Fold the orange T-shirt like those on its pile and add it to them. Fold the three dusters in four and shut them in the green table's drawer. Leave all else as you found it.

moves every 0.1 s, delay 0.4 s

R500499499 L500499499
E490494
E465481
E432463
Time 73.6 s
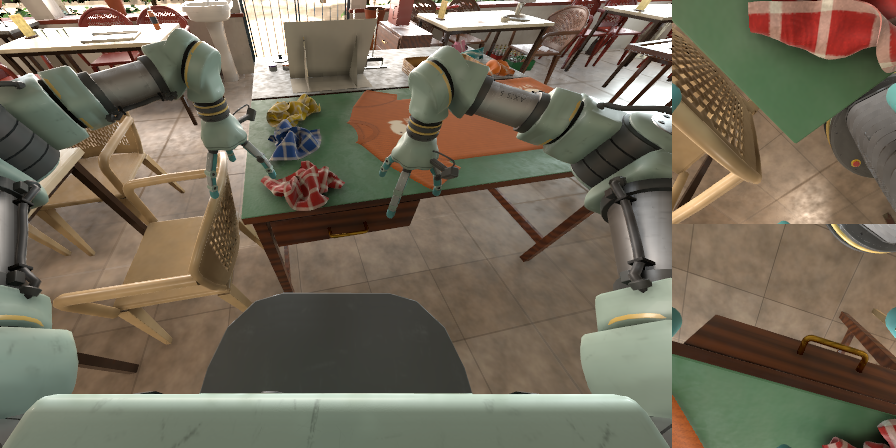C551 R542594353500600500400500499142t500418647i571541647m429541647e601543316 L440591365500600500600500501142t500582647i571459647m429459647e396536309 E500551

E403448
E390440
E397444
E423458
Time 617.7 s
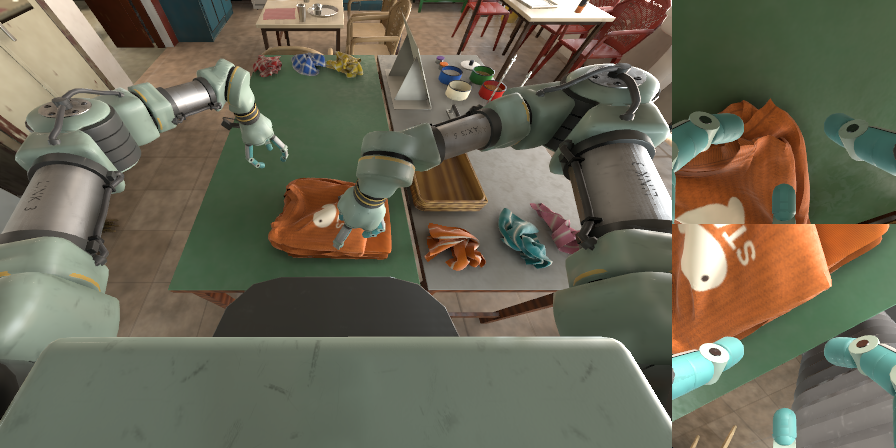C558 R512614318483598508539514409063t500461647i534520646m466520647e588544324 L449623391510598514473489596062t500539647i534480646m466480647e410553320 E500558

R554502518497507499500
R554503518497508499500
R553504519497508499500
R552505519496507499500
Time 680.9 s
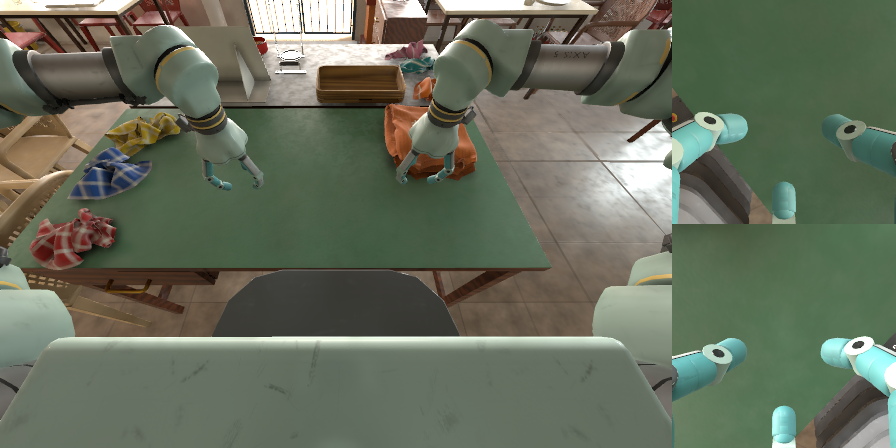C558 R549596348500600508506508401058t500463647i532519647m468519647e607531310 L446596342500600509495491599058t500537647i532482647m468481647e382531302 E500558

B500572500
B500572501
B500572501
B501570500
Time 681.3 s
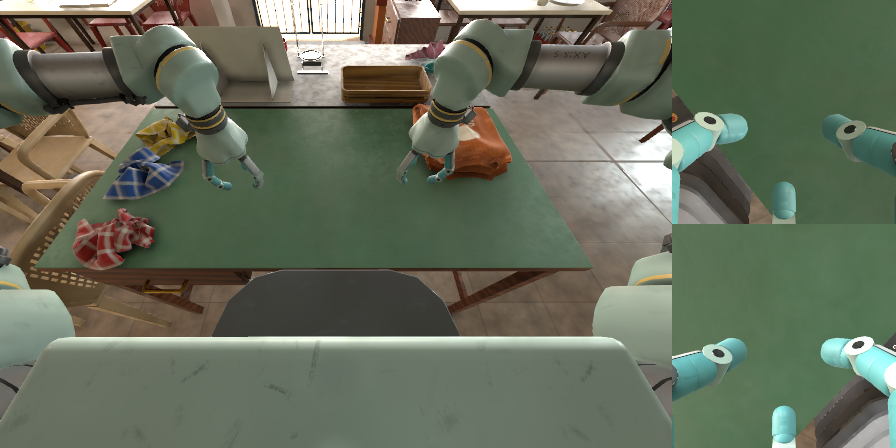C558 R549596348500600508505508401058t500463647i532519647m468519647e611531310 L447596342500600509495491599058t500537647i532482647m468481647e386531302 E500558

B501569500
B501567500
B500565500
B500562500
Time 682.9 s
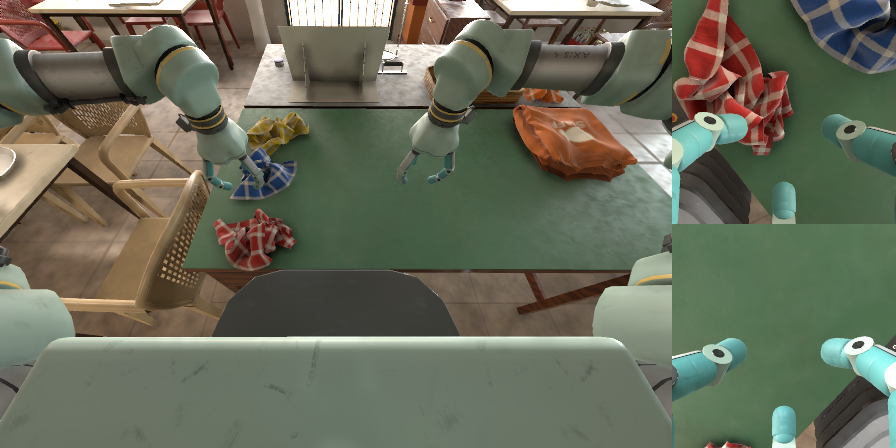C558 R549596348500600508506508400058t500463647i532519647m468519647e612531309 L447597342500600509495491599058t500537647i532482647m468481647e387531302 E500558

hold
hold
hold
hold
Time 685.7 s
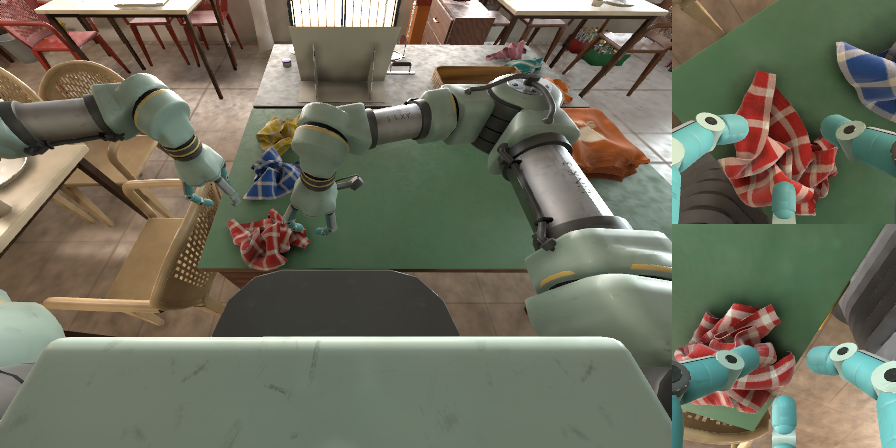C558 R485611319482598499490498401039t500472646i524513646m477514646e565550329 L429611340501600506502494600055t500536646i530483647m469482646e376540292 E500558

R481524488498502503500t500501500i499500500 L491527499494518497500i502499501m498499501
R487519491499502502500 L493521499495514498500i504498501
R492511494 L496512499497509499500
R497505497 L499505499
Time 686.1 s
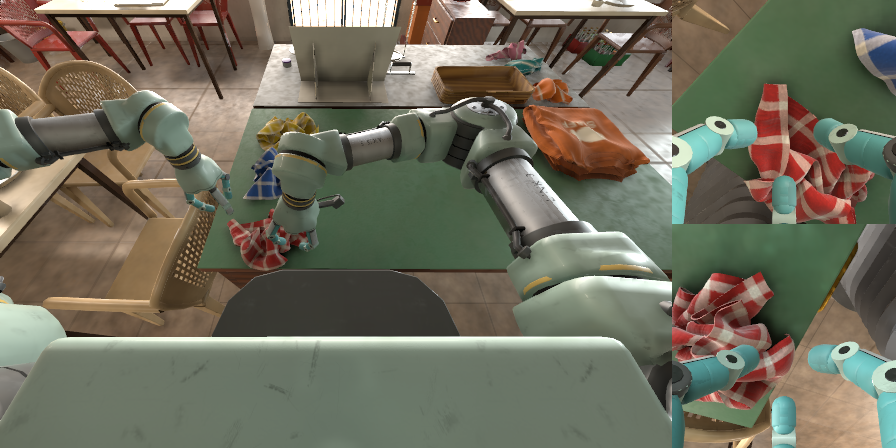C558 R475619314479598497487494401039t500472647i524514646m476514647e557558329 L425620339506600497524502597044t500531646i526485646m474485646e375544291 E500558

hold
hold
hold
hold
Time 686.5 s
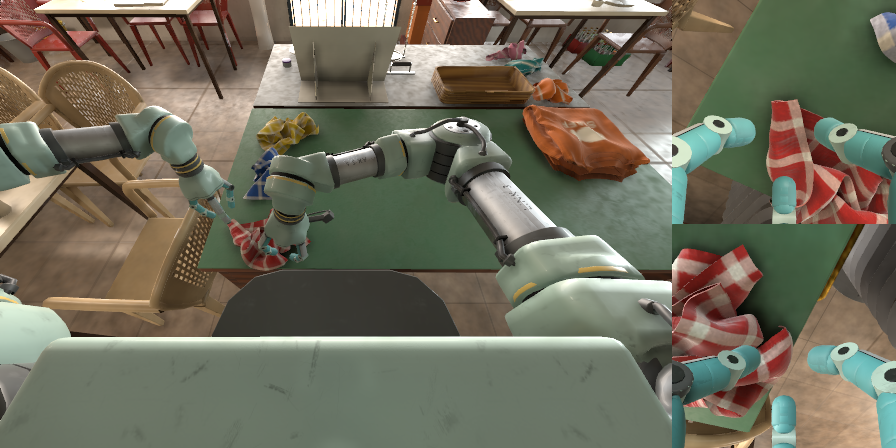C558 R470626311477597496484492402038t500473647i523514646m477513647e552565328 L423628339508599489541507591047t500532647i527485647m473484647e376547293 E500558

hold
hold
R502499499 L502498499
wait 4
R500501499 L501500500499501500500t500499500i499500500m501500500
R500505498t500502500i498499500m501499500 L502503501499502500500t500496500i497501500m503502500
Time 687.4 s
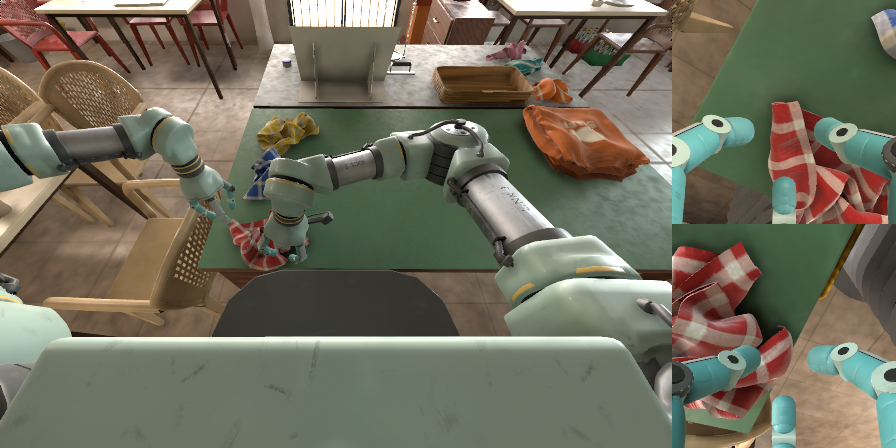C558 R470627311477597496484492402037t500473647i523514646m477513647e552565328 L423629339508599489542507590048t500532647i528484647m472484647e376547293 E500558

R499510497t500505498i495497498m506496497 L502507502498504500500t500492498i491505497m509505497
R498514496t500503500i498499500m502499500 L502510502497506499500t500496500i497502500m503502500
R497516496t500505499i494497498m507496498 L502512502496507499500t500495498i494503498m506503498
R497517496t500511496i487492494m513493494 L502513501496507499500t500488496i487508495m514508495
R496518497t500502500i498499500m502499500 L502514500496506500500t500497499i497501499m503501499
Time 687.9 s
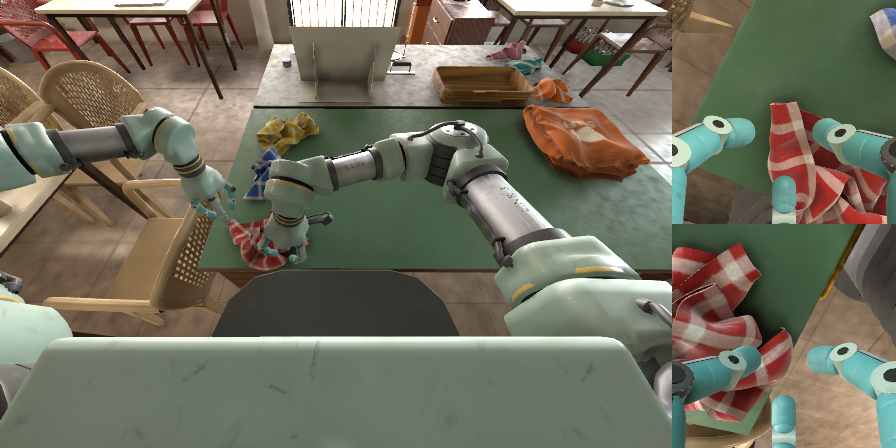C558 R469628311477597496484492402036t500474647i522513646m477513647e552566328 L423629339508599488543508590044t500530647i526485647m474485647e377548294 E500558

R496518498t500497502i504502503m496503503 L502515499497505500500t500492497i490506496m510506496
R495518499m492505504 L502516498t500506503i507496504m493496504
R495517499 L503517496
R495514499 L502514496
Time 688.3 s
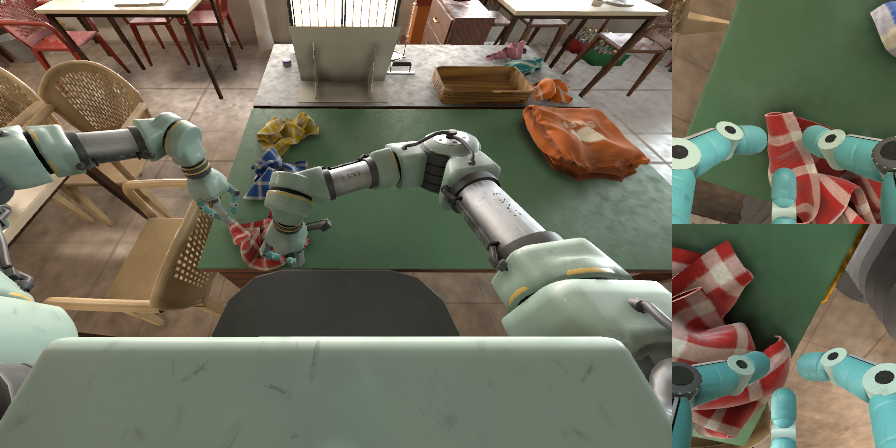C558 R468633310477597496484492402015t500483644i513508643m487507643e551570327 L423634340508598483550511586021t500520644i516491643m484491643e379550297 E500558

R496511499t500499500 L502511495m496498501
L502506497
hold
L501500499
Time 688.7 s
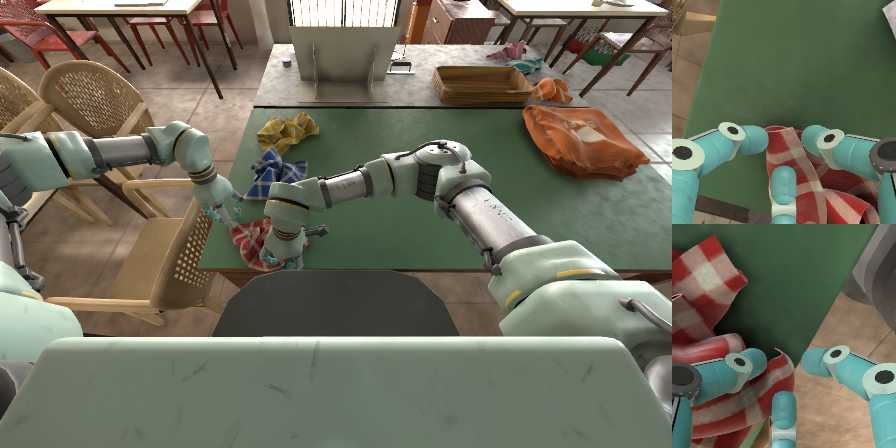C558 R466640310477597496484492402029t500478647i520511647m480512646e548575325 L424640339508598480553513584031t500524646i520488646m480488647e381553299 E500558

hold
hold
hold
Lt500501500
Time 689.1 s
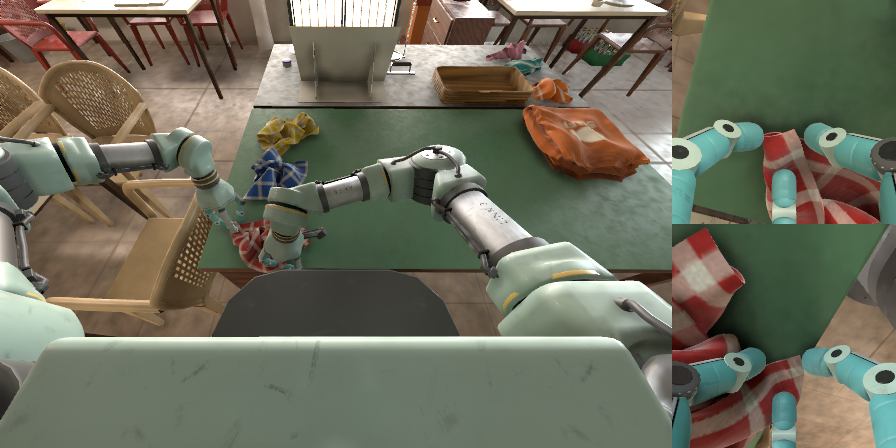C558 R465642310477597496484492402030t500477647i520512647m480512646e548576325 L424642339508598480553513584033t500524647i522487647m479488647e381554299 E500558

L500499498
Ri501500500
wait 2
R501500499t500501500i500499500 Lt500498500i498501500m502501500
Rt500507498i492495497m507495497 Lt500495498i493504497m507504497
Rt500511496i487492494m512493494 Lt500487495i483510492m516509492
Rt500508497i490494496m510494496 L501499499t500481491i476514486m524514486
Rt500505498i493496497m507496498 L501499499t500481491i477513485m523513486
Rt500503499 Lt500482490i479512484m521512484
R501499499t500504499i496498499m504498499 Lt500484491i480510486m520511486
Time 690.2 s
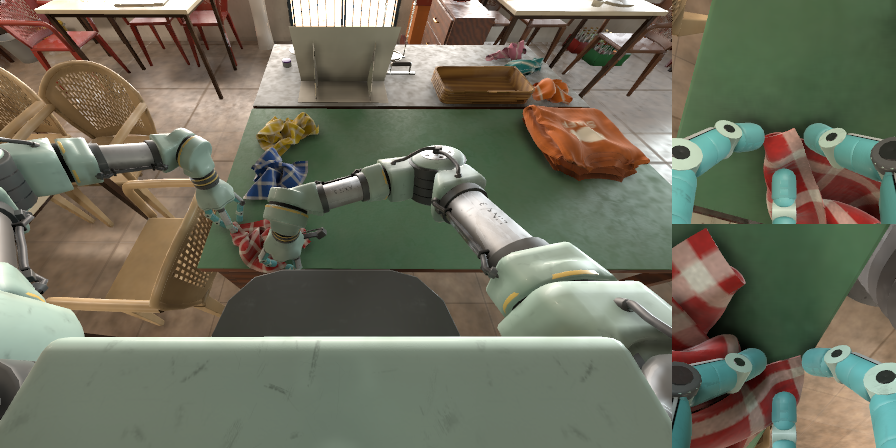C558 R465642310477597496484492402027t500479646i519511646m481511646e548576325 L424642339508598481553513584030t500523646i520488646m480489646e381554299 E500558

Rt500506498i494496497m506496497 Lt500484491i480510487
Ri495497498 Lt500485491i478509485m523510484
Rt500495503i505503504m495503504 Lt500483489i476510482m525511481
Rt500501500i497499499m503499499 L501500499
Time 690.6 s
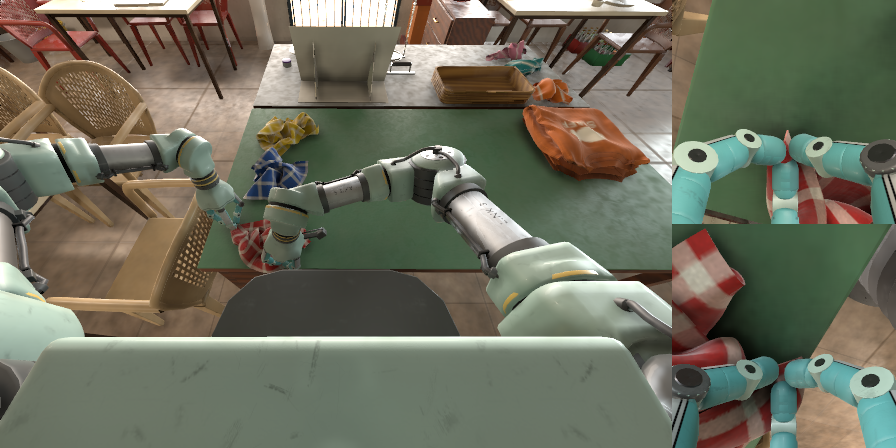C558 R466642310477597496484492402005t500488643i508505642m491505642e548576325 L424642339508598480553513584003t500512642i508497640m492496640e381554299 E500558

Rt500497502i503502502m497502502 Lt500483490i477510483m525511482
Rt500507497i491495495m509495495 Lt500483489i476510482m525511481
Rt500498501i501501501m499501501 Lt500482489i475511481m526512480
Rt500508496i489494494m512494494 Lt500481488i474512480m527513479
Rt500499501i501501501m500501501
Rt500508496i490495494m511495494 Lt500481487i474512479m528513478
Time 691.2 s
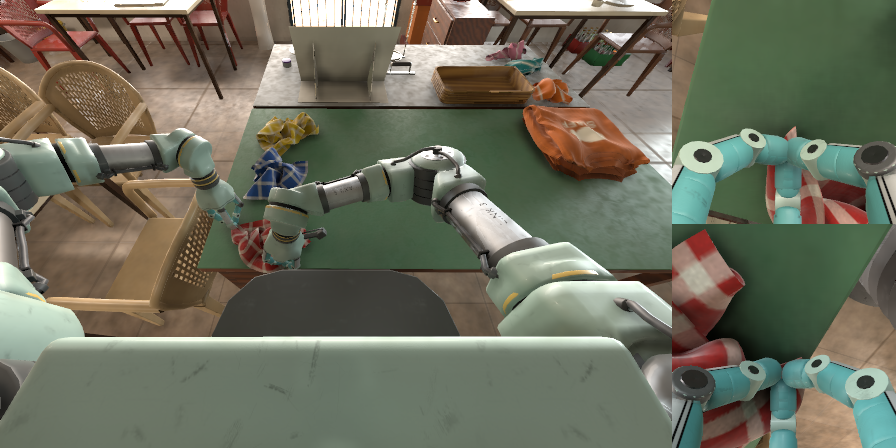C558 R465642310477597496484492402001t500490644i507504643m492504643e548576325 L424642339508598481553513584000t500508641i507499640m492498641e381554299 E500558

Rt500498501i501501501m500501501
Rt500505498i492496496m508496496
R501500499t500496502i503502502m498502502 Li473512478
Rt500507497i491495495m510495494 Lt500480486m528513477
Rt500498502i503503503m497503503
Rt500503499i495498498m505498498
Rt500511495i486493491m515492491
Rt500520488i476486481m525486480
Rt500524483i470484472m530483471
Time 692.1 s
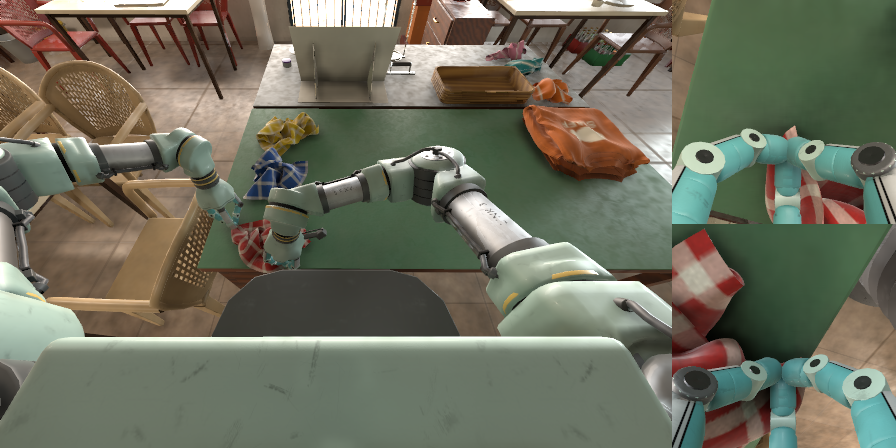C558 R465642310477597496484492402000t500490644i507503644m494503644e548576325 L424642339508598481553512584000t500508642i507499641m492499641e381554299 E500558

Rt500524483i470483472m530483471
Rt500524483i470484472m530483471
Rt500524483
Rt500499503i500501503m500500503
hold
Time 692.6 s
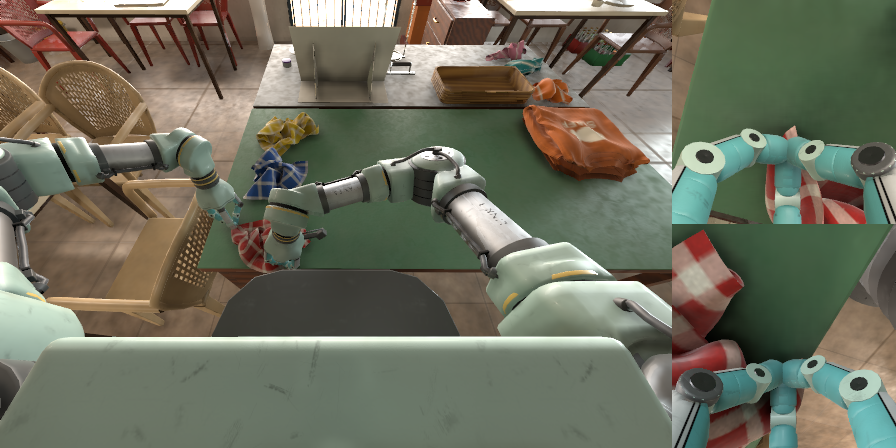C558 R465643310477597496484492402000t500493644i505502643m495502644e548576325 L424642339508598481553512584000t500508642i507499641m492499641e381554299 E500558

Rt500500502m501500502
Rt500505500i496499501m505498500
Ri495498500m506497499
Rt500506500i495497500m507496499
Rt500508499i494497499
R500501499t500515491i483490488m519489487
Rt500528481i468482473m534481471
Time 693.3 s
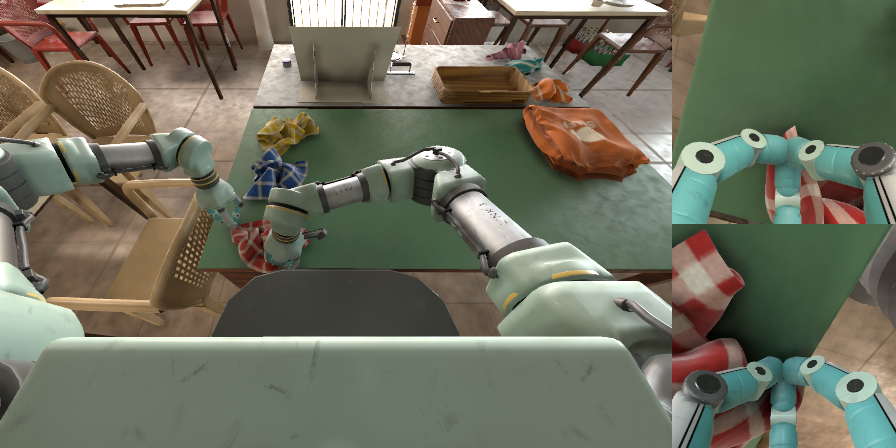C558 R465642310477597496484492402000t500491647i507503647m493504648e548576325 L424642339508598481553512584000t500508642i507499641m492499641e381554299 E500558

Rt500536472i460477458m542476456
Rt500535474m541477457
R501499499 L501499499
hold
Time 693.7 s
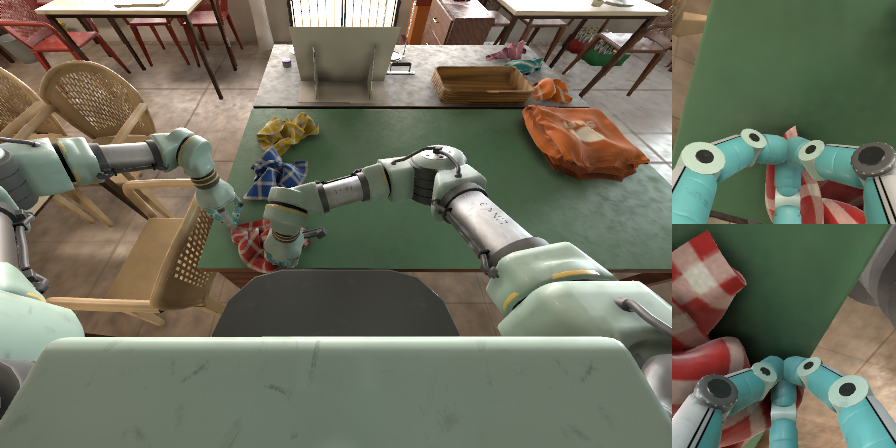C558 R465642310477597496484492402000t500493649i506503649m494503650e548576325 L424642339508598481553512584000t500508642i507499641m492499641e381554299 E500558

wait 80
R501497499t500533475i462477461m540477458
R502495499t500526482i468481472m533481470
R502494499t500507493i489493490m512493489
R502493499t500500498i499499498m501499497
R502493499t500491499i508504499m492504498
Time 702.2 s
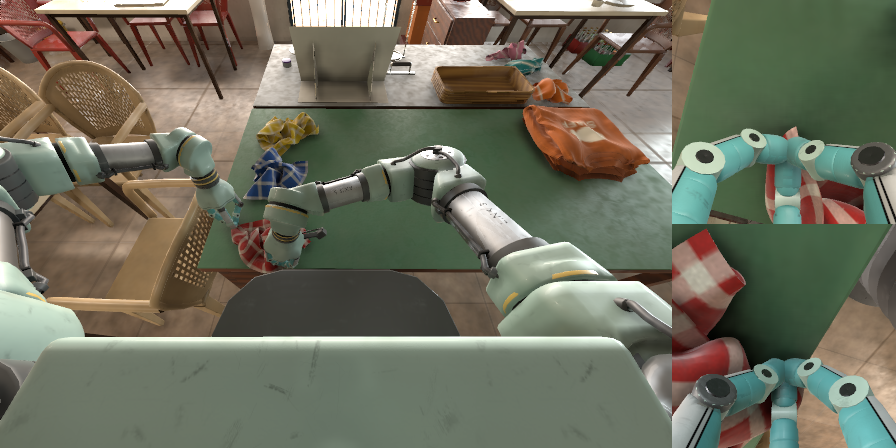C558 R465642310477597496484492402000t500495648i505503648m495503649e548576325 L424642339508598481553513584000t500508642i507499641m492499641e381554299 E500558

R503493499t500498500i502502500m498501499
R503494499t500491499i508505499m492505499
R503494499t500497500i503502500m497502500
R502494499t500491500i508505500m492505500
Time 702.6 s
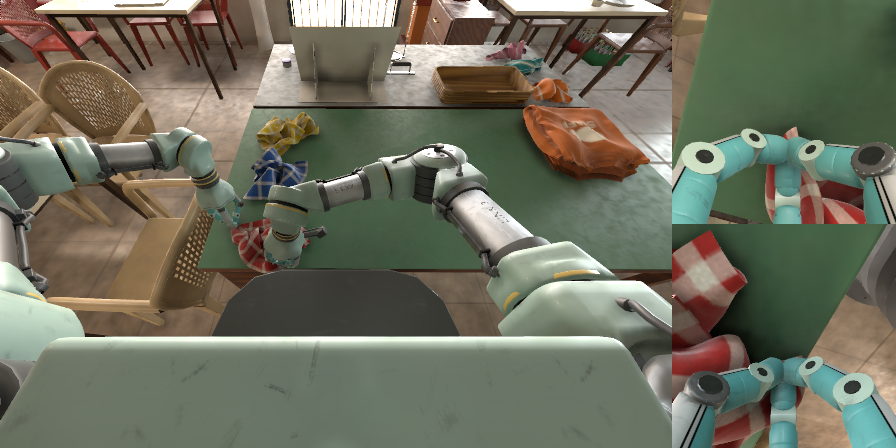C558 R466640310477597496484492402001t500491647i507504647m493504647e548575325 L424642339508598480553513584000t500508642i507499641m492499641e381554299 E500558

R502493499t500497500i504502500m497502500
R502493499t500493500i507504500m493504500
R503493499t500497500i503502500m497502500
R503494499t500494500i506503500m494504500
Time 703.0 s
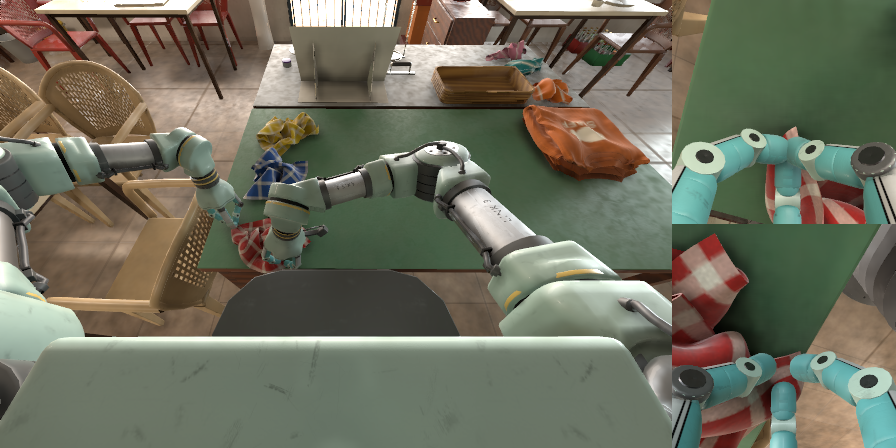C558 R466639310477597496484492402013t500485646i512507646m487507647e549574326 L424642339508598480553513584000t500508642i507499641m492499641e381554299 E500558

R503494499t500497500i504502500m497502500
R502493499t500494500i506503500m495503500
R502493499m496502500
hold
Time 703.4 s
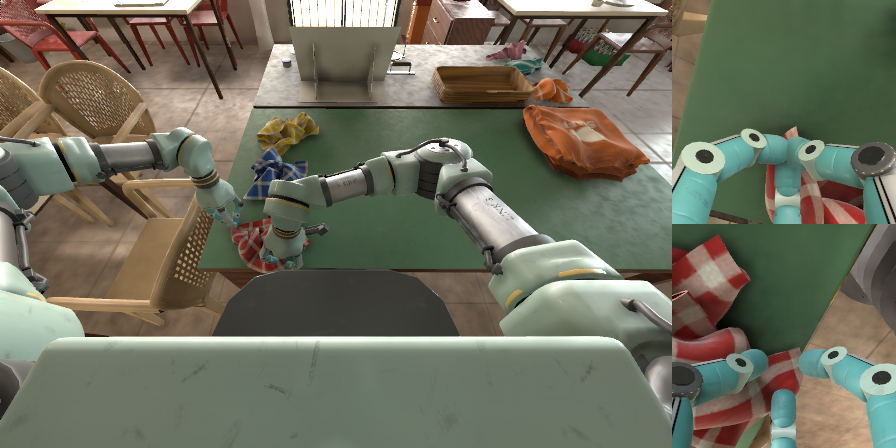C558 R467637310477597496484492402026t500478647i518511647m482510647e549573326 L424642339508598480553513584000t500508642i507499641m492499641e381554299 E500558

hold
hold
hold
R500499499500503500500
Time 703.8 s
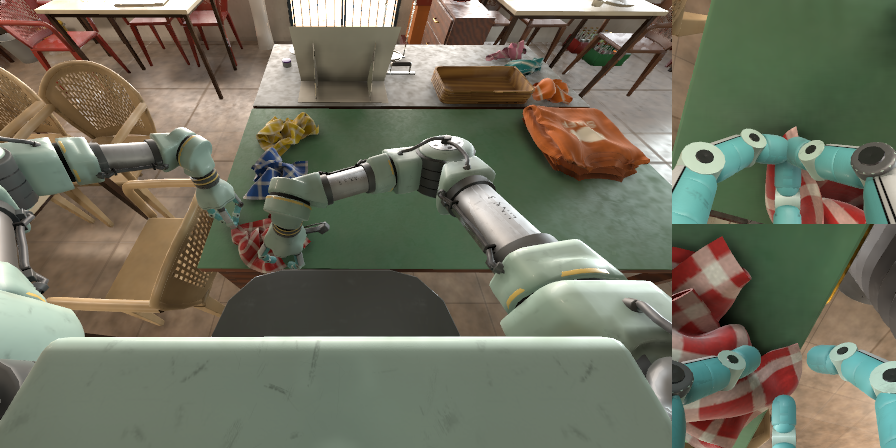C558 R467635310477597496484492402038t500473647i524513647m477513647e549572326 L424642339508598480553513584000t500508642i507499641m492499641e381554299 E500558

R499499498501508500500t500498500i501501500m498501500
R498500496501513499500
R497502495502518498500t500498500i502501500m498501500
R495503495502521497500
R494505495502522497500t500498500i502501500m498501500
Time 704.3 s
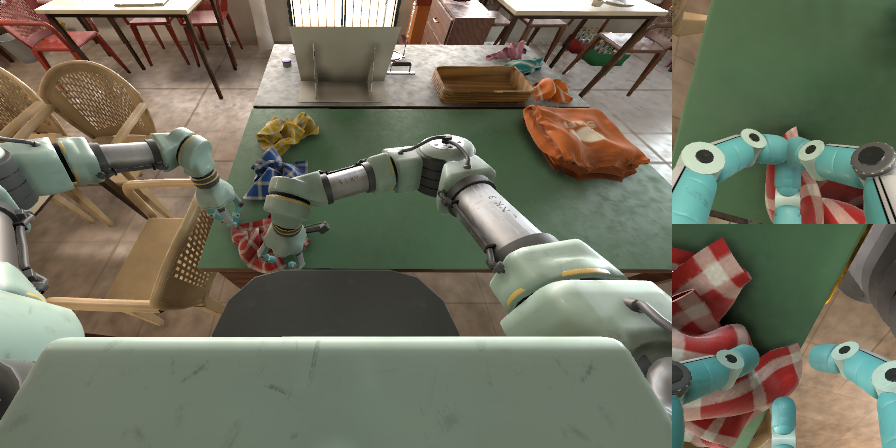C558 R467635310477597496483492402040t500472647i524514647m476514647e550572326 L424642339508598480553513584000t500508642i507499641m492499641e381554299 E500558

R493506496502522497500
R493507497502521497500
R493510498502516498500
R492512498501510499500
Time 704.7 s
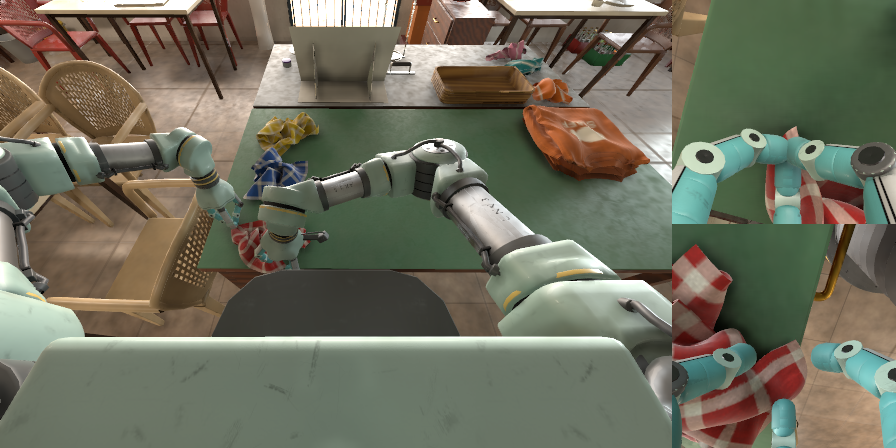C558 R466636309479598503464494407044t500470647i526515647m474515647e547573326 L424642339508598480553513584000t500508642i507499641m492499641e381554299 E500558

R493512499
R493510499
hold
hold
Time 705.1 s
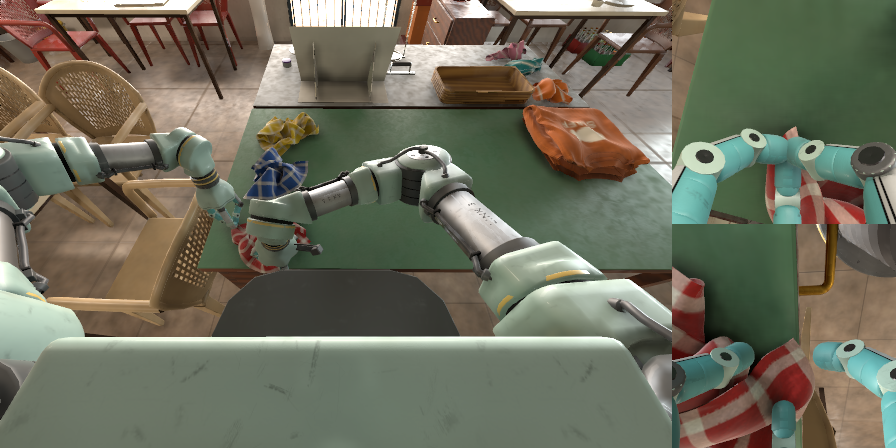C558 R464639309483598509444498417047t500468647i527516647m472516647e541575324 L424642339508598481553513584000t500508642i507499641m492499641e382554299 E500558

R500500499501500500500
hold
hold
hold
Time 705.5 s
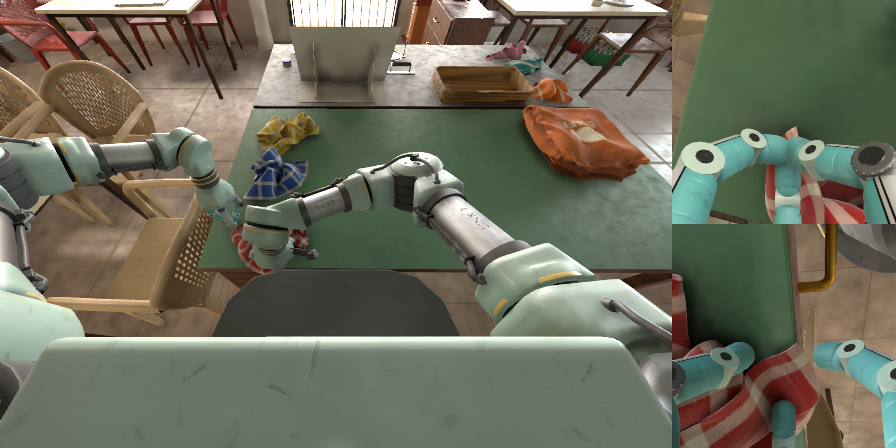C558 R461643308483598509442498418047t500468647i527516647m472516647e538578323 L424642339508598480553513584000t500508642i507499641m492499641e382554299 E500558

R501499498t500504499i495497498m505497498
R501499497t500513496i484491494m516491494
R501499496t500523490i472484485m528484485
R501499496t500529485i466480476m534480477
R500499496t500523488i474485481m526485481
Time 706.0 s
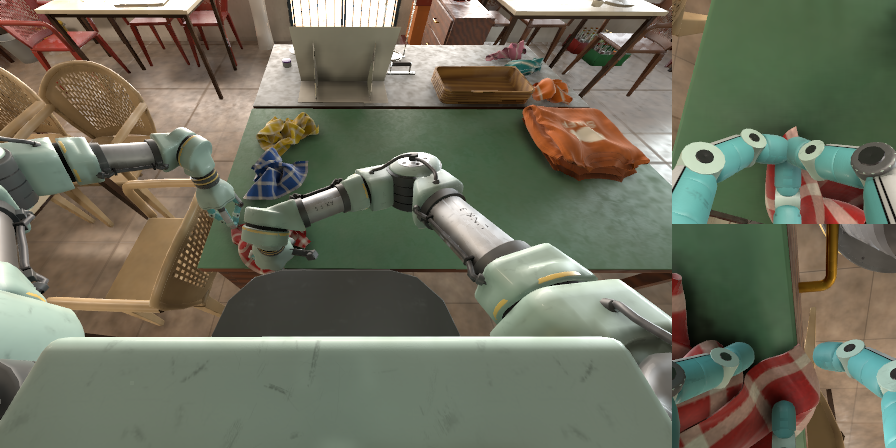C558 R461643308484598510442499419047t500468646i527516647m472516647e538578323 L424642339508598481553513584000t500508642i507499641m492499641e381554299 E500558

Rt500486509i515511511m485510511
Ri515512511
R501498498
Rt500497501i506504503m494504503
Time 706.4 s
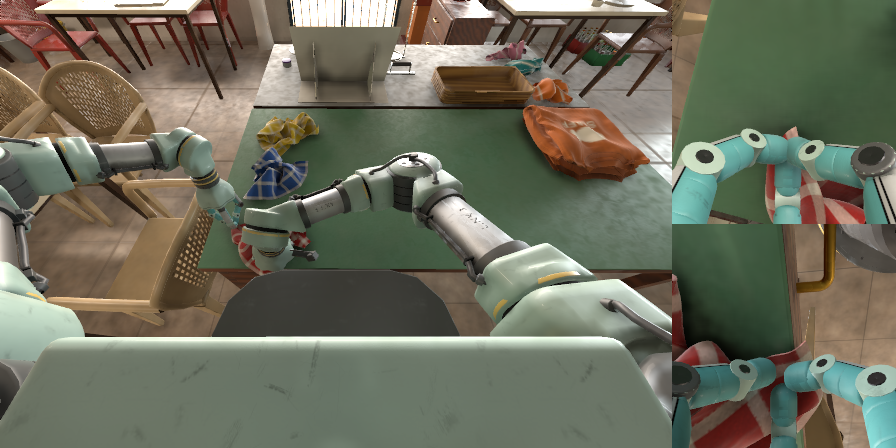C558 R461643308484598510442498418000t500490638i506501636m494502636e538578323 L424642339508598480553513584000t500508642i507499641m492499641e382554299 E500558

Rt500469504i488493495m512494495
Rt500474503i473485484m527485484
Rt500507493i454474474m546474474
Rt500518491i468482485m532481485
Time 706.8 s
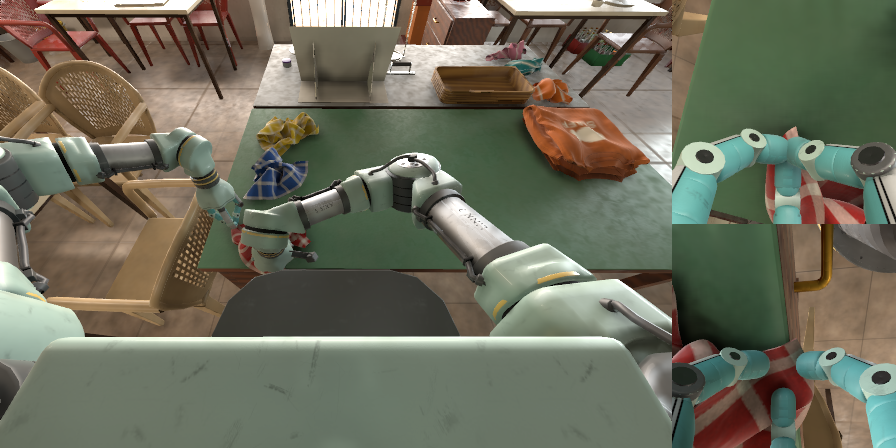C558 R461643307483598510442498418026t500479646i518510646m482510646e537578323 L424642339508598480553513584000t500508642i507499641m492499641e382554299 E500558

Rt500528488i464484477m536484477 L501499499
Rt500493504i505511504m495510504
Rt500502506i513518502m487517502
Rt500502505i514518501m487517501
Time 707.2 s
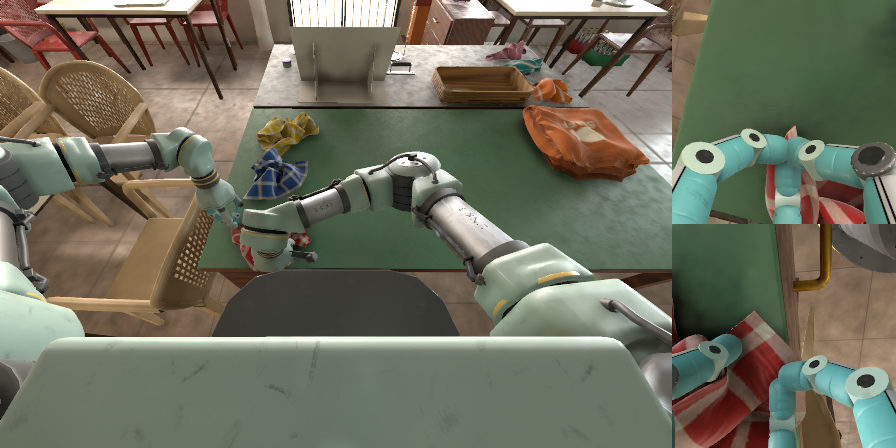C558 R461642307484598510442499418017t500461648i505498640m495498640e537578323 L424642340508598481553513584000t500508642i507499641m492499641e382554299 E500558

Ri513515500m491512500
Rt500503500i507508501
Rt500504500i500502501m501502500
Rt500506497i491495497m509495496
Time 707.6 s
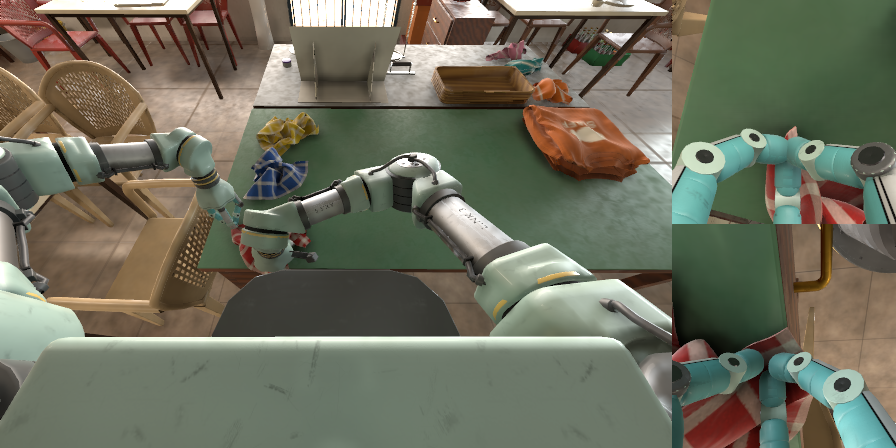C558 R461643307484598510442498418011t500474646i507498646m492498647e537578323 L424642339508598480553513584000t500508642i507499641m492499641e382554299 E500558

Rt500514493i480488490m519489489
Rt500519489i474484483m526485483
Rt500516491i479487485m521488485
Rt500516490i478488483m522488483
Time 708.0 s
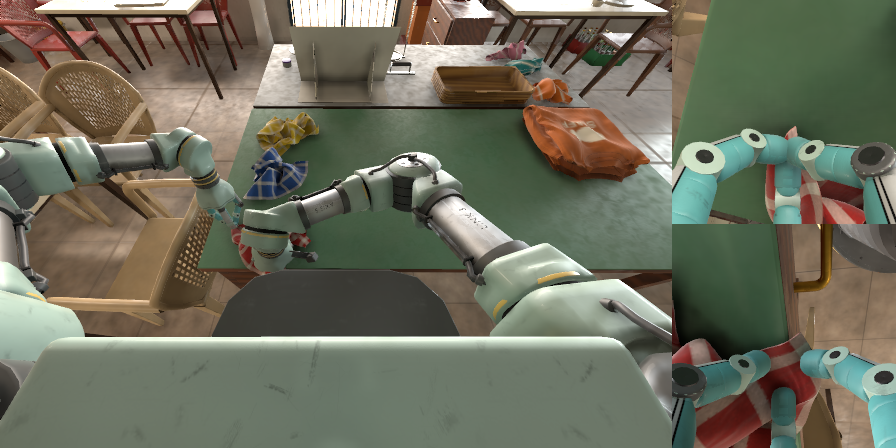C558 R461642307484598510442499418023t500481647i518511647m484509647e537578323 L424642339508598480553513584000t500508642i507499641m492499641e382554299 E500558

Rt500494504i503503504m496504504
Rt500503499i493497497m506498497
Rt500495504i504504505m495505505
Rt500499501i499501500m500501501
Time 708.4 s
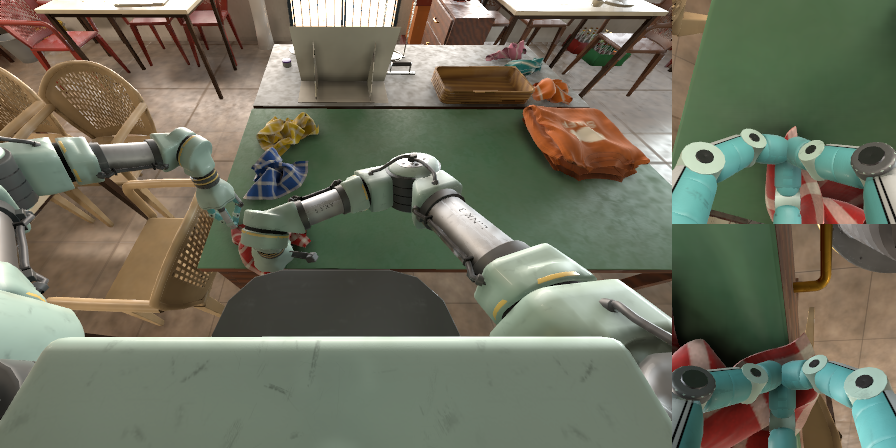C558 R461643307483598510442498418002t500489645i508504644m493503644e537578323 L424642339508598480553513584000t500508642i507499641m492499641e382554299 E500558

Rt500497501i501502501m499502502
Rt500500501i499500500
Rt500507497i491495495m508496495
Rt500514493i483490489m516491489
Rt500500501i503502502m497502502
Rt500503499i495498498m506498498
Rt500498503i503502503m498502503
Rt500504498i493497497m506497497
Rt500515492i481489487m519490487
Rt500501499i498500499m502500499
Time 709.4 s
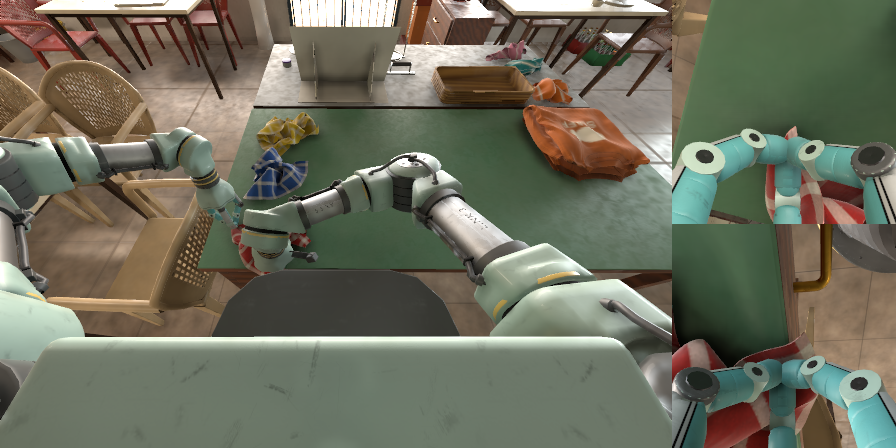C558 R461643307483598510442498418000t500490645i507503644m493503644e537578323 L424642339508598480553513584000t500508642i507499641m492499641e382554299 E500558

Rt500505498i493497496m507497496
Rt500509495i488494492m512494492
Rt500500502i499500502m500500502
Rt500501502i498499502m501500502
Rt500502501m502499501
Rt500505500i495498500m505498500
Rt500506499i494497499m506497499
Rt500507499m507497499
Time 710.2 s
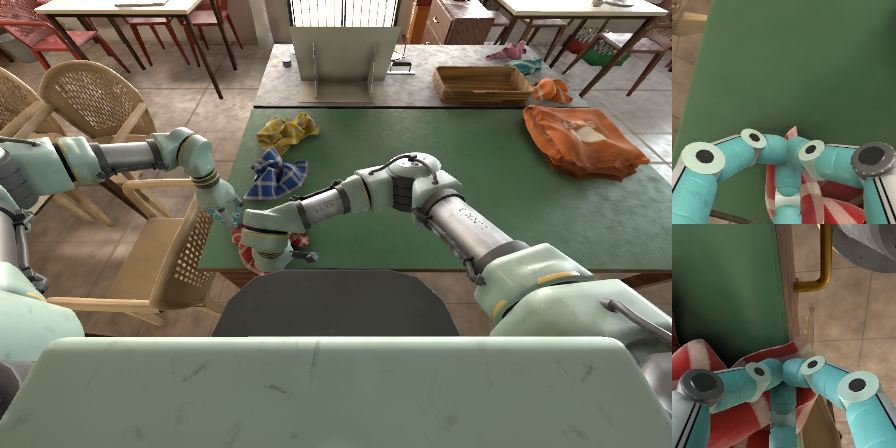C558 R461643307483598510442498418000t500491646i506503646m493503646e537578323 L424642339508598480553513584000t500508642i507499641m492499641e382554299 E500558

Rt500507497i494497496m507497496
Rt500519489i478488484m523488484
Rt500530479i466480468m535480468
Rt500534474i461477459m540477459
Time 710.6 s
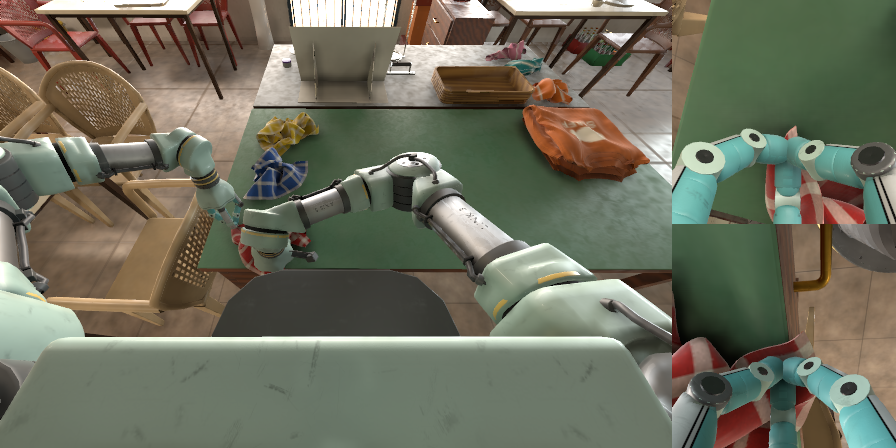C558 R461642307483598510442498418000t500492648i505503648m493503649e537578323 L424642339508598481553513584000t500508642i507499641m492499641e381554299 E500558

Rt500533475
Ri461477460m539478460
hold
hold
R501496499
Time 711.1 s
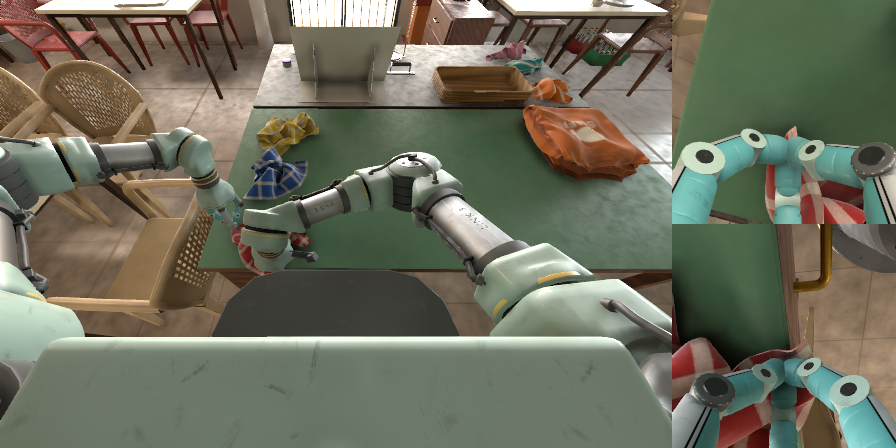C558 R461642307484598510442498418000t500494647i505503648m495503648e537578323 L424642339508598480553513584000t500508642i507499641m492499641e382554299 E500558

R502492499
R502488499
R503487499
R502490499
hold
Rt500506497i493496495m508496495
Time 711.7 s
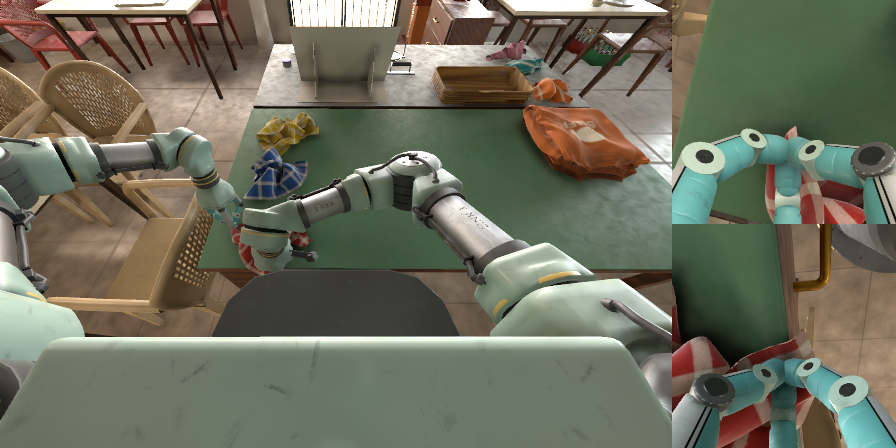C558 R462641307484598510442498418000t500494647i504503648m495503648e538577323 L424642339508598480553513584000t500508642i507499641m492499641e382554299 E500558

R501498499
Rt500508496i491495494m510495494
Rt500513493i485491489m516491489
Rt500512493i485491490m515491490
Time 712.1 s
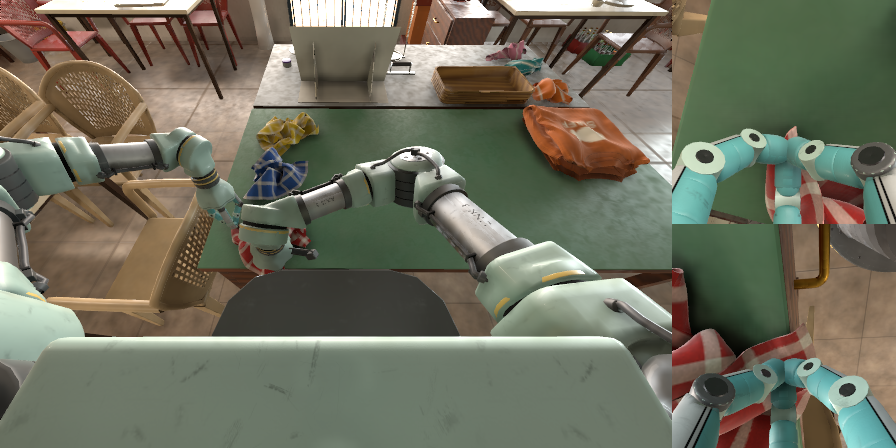C558 R462638307483598510442498418000t500494648i505504648m494503648e538575324 L424642339508598480553513584000t500508642i507499641m492499641e382554299 E500558

Rt500509495i489494493m511493493
Rt500506497i493496496m507495496
Rt500503498i496498497m504497497
hold
Ri495497497
Rt500505497i494496496m506496496
R503498498501498501500
R505498497502495502500
R508498497503491504500t500502498i496498498m504497497
R510498496504487505500t500499499i500500499m500499498
R511497496505485507500t500491499i507504499m493504499
R511497495506484507500t500496500i504503500m497502500
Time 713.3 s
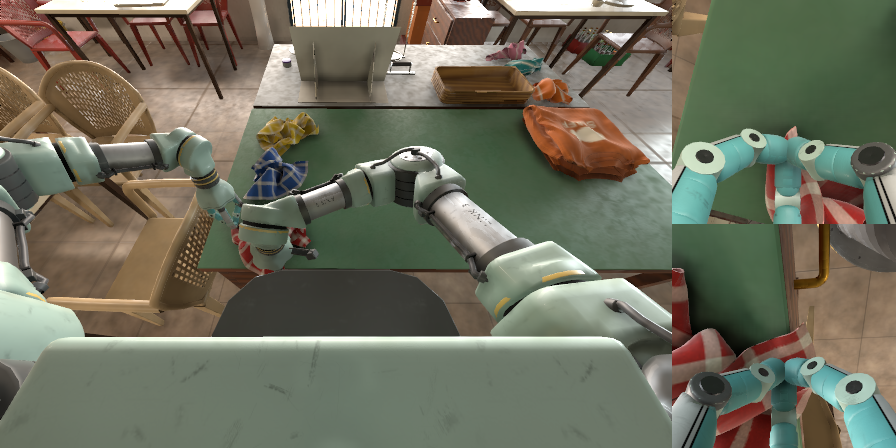C558 R462638307483598510442498418000t500493647i506504647m493504648e538575324 L424642339508598480553513584000t500508642i507499641m492499641e382554299 E500558

R510497496506483507500t500491500i509505500m492505500
R509498496506483507500t500496500i505503500m496503500
R508498496506483507500t500493500i507504500m493504500
R507499496506484507500t500497500i503502500m497502500
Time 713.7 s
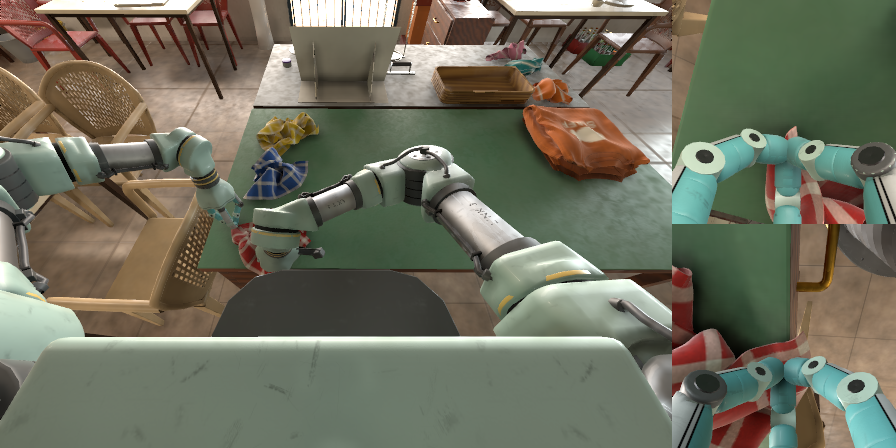C558 R464638306477597511453499412002t500491646i507505647m492504646e543576325 L424642339508598480553513584000t500508642i507499641m492499641e382554299 E500558

R506499496506484506500t500494500i505503500m494503500
R505499496506483506500t500497500i503501500m497502500
R505499497505483506500t500494500i505502500m495503500
R504498497505483507500t500497500m497502500e520499500
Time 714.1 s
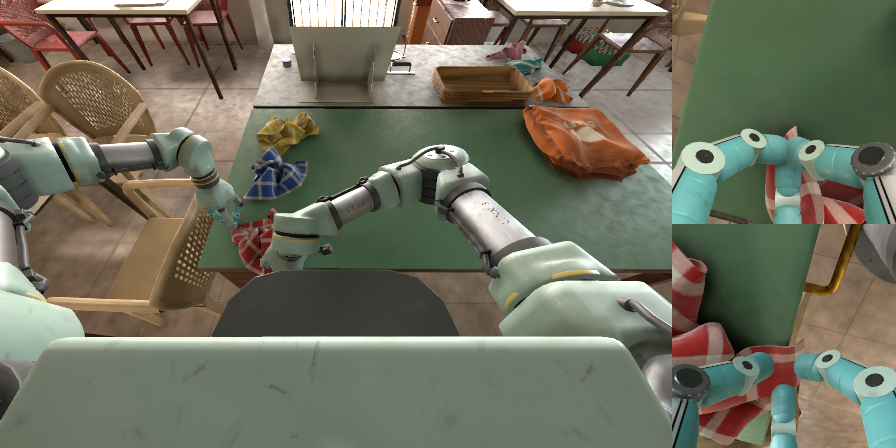C558 R467637305467594512470502404018t500483646i515509646m485508646e550576325 L424642339508598480553513584000t500508642i507499641m492499641e381554299 E500558

R503499498505484507500t500495500i505503500m495503500
R503499498506484507500i503502500m497502500
R503499498506484507500t500494500i505503500m495503500
R502499498506484507500t500497500m497502500
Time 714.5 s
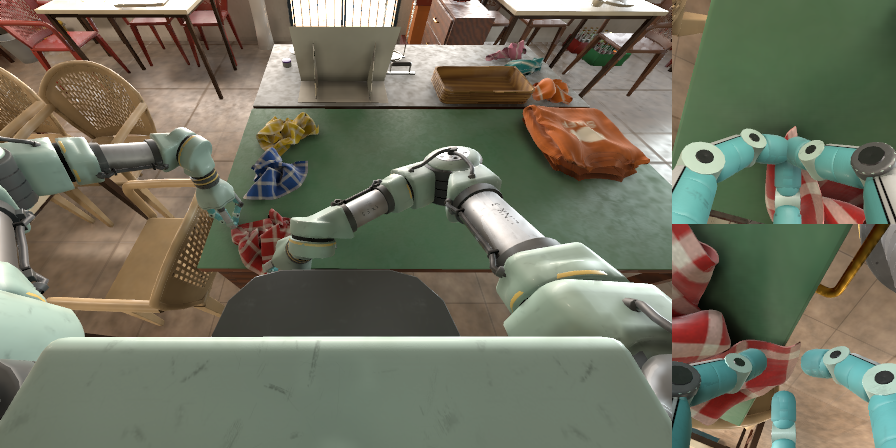C558 R468637304458590511489507401029t500477646i519511646m480511646e556577325 L424642339508598480553513584000t500508642i507499641m492499641e381554299 E500558

R502500499505485506500t500495500i505502500m496503500
R501501499505486506500m497502500
R499508499i502501500
R497514499502495502500
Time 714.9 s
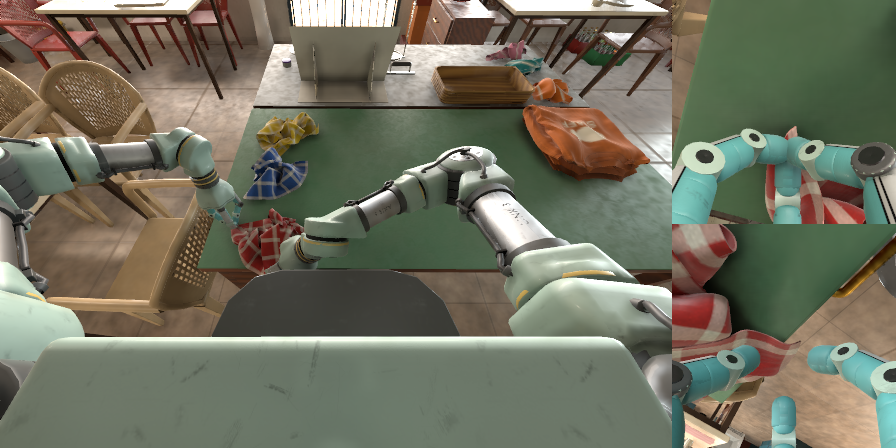C558 R469637304450586508506513401039t500472646i524514646m476514646e562577325 L424642339508598480553513584000t500508642i507499641m492499641e381554299 E500558

R493515499e494510497
R489510499e489506499
R483504500e483502501
R479500500e479501501
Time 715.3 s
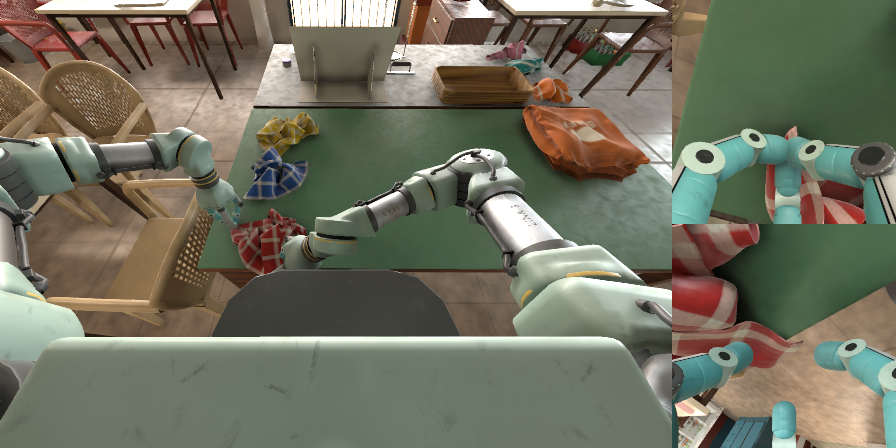C558 R468638304443582504520519404049t500467646i528516647m472516647e567578324 L424642339508598480553513584000t500508642i507499641m492499641e381554299 E500558

R479499500e479501501
R483497500t500501500i499500500m501499500e483499501
R489494501t500505499i493496498m507496498
R494490502t500511497i486492495m514492495
